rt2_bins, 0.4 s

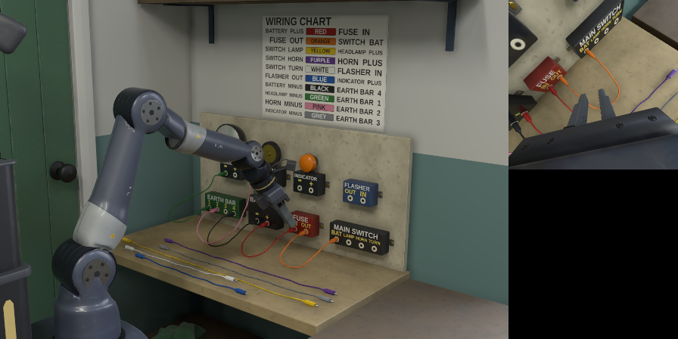R 620 -137 907, 48 -27 -84, -50 -86 -1, 22. Base. Camera -749 -1180 1432, 74 63 -22, 65 -76 0

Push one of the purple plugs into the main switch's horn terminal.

0 102 85 128 128 129 72 203 128 128 128
